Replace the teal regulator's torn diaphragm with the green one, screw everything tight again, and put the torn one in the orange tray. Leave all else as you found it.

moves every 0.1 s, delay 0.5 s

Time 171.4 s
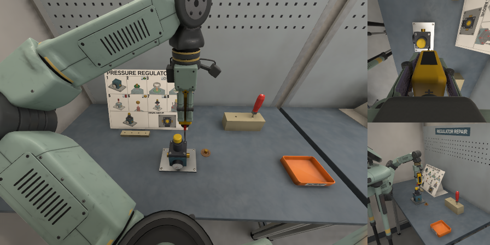C542 R501558330500600501502499600041e429531287

hold
hold
R500508501
hold
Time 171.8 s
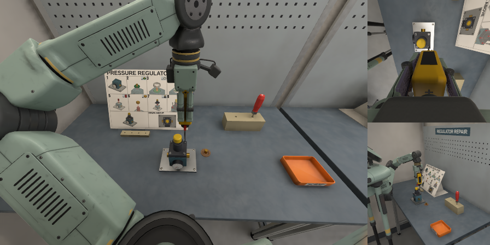C542 R501558330500600501502499600041e429531287

hold
hold
R500508500
hold
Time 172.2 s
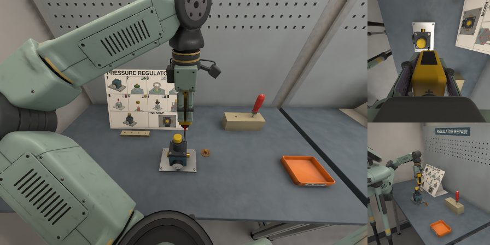C542 R501558330500600501502499600041e429531287

hold
R500508501
hold
hold
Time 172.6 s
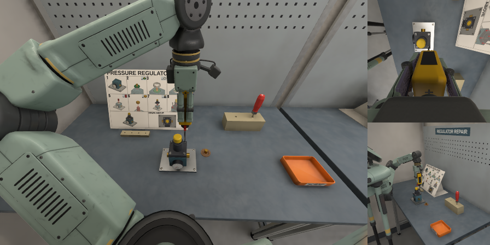C542 R501559330500600501502499600041e429531287

hold
hold
hold
hold
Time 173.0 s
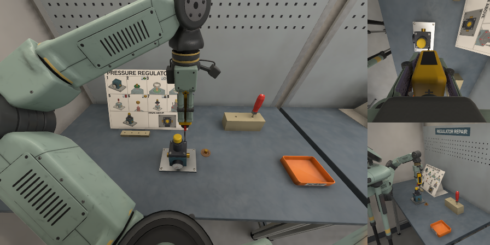C542 R501559330500600501500499600041e429531287

R500504500500500500500
R500499500500498500500
R500494500
R501489501
R508484506
R518486512
R531493522e526494529
R541499529500501500500e534501541
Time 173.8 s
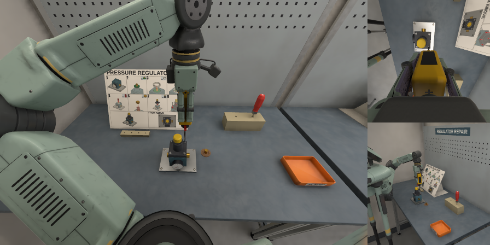C542 R501558329500600500499500600041e429530286

R546502532e539500541
R548502533e543503540
R547501532501501499500e544508539
R549503534
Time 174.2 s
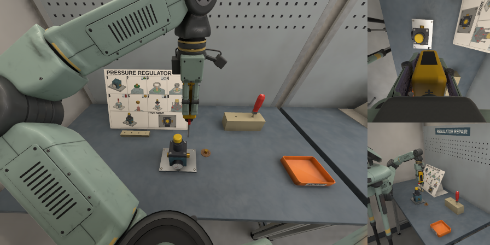C542 R506553333500600500498500600041e433527289

R548503534501501500500
R548502533
R548501533
R547502533502501499500
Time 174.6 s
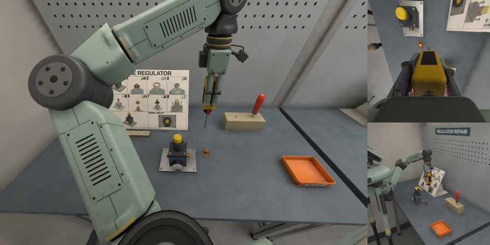C542 R525554346500600499500501600041e449527306

R547502534
R545503532
R536509525501501500500
R524515516
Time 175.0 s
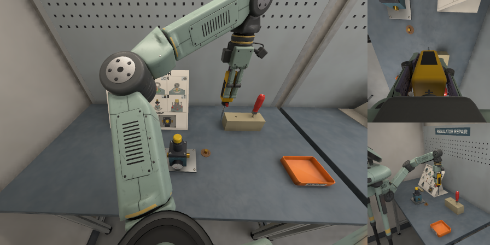C542 R545555360499600499501501600041e470529318

R511518509
R503519503
R499526501
R500531500
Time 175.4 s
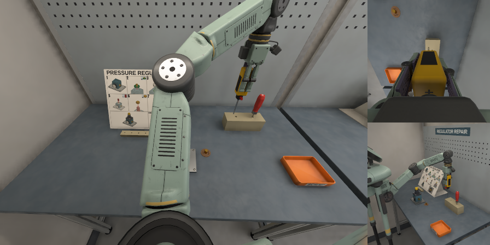C542 R563556373500600499502501600041e495531323

R500534501
R500532500
R499520500
R499509501501500499530
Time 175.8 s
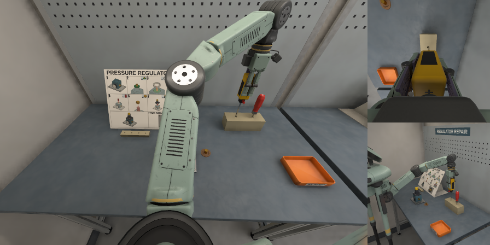C542 R568565377500600500502500600041e501535325

R499501501
R500499500500500500500
hold
hold
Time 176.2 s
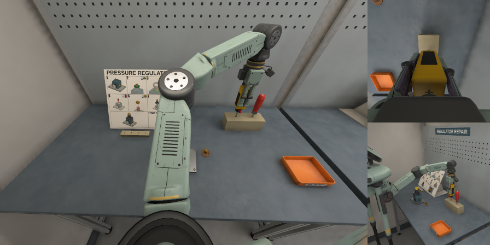C542 R568578376500600500503500600041e496541328

hold
hold
R485500501
R470500501
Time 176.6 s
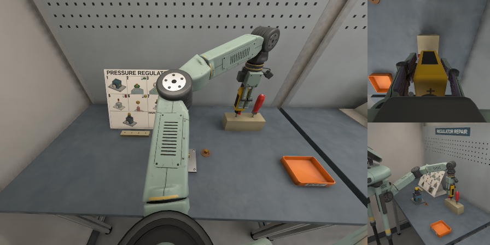C542 R568579377500600500502500600060e495542329

R458501499
R459502495500502500460
R465504489500510500460
R473505483499520500460
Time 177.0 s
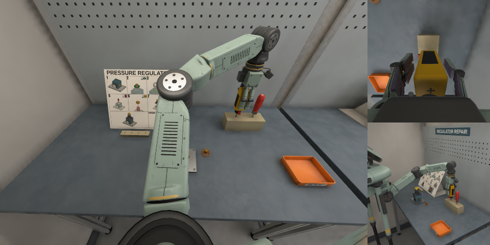C542 R568579377500600500503500600071e495542329

R479508477499527501465
R484509474499529501500
R485510471499529500500
R484510470499530500500
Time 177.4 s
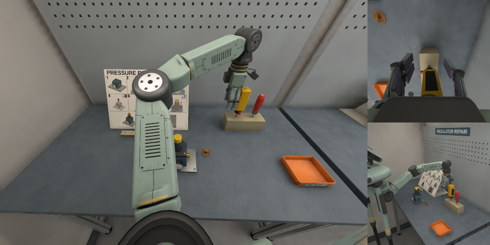C542 R551580376500600501505499600068e480541327

R484510470499530501500
R485510471499530501500
R484510471499530500500
R484510470499530500500e477507490
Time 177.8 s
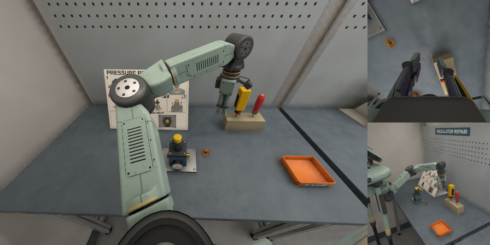C542 R543583366500600501542499591035e467544325

R484509471499529500500e478499486
R485511471499530501500e479503488
R486513474499530500500e481504488
R488516477499529500500e482502488
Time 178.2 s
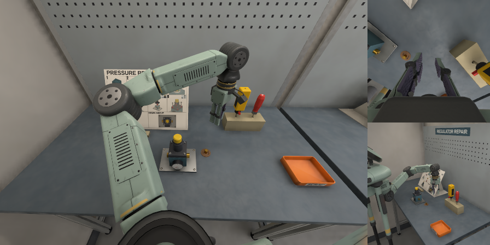C542 R536587353500600501576499565030e456548322

R489521480499523501500e484507491
R491526483499516500500
R493531488499508500500
R496530493
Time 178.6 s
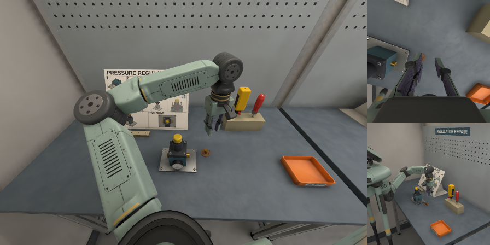C542 R530591341500600501596500528030e446550317

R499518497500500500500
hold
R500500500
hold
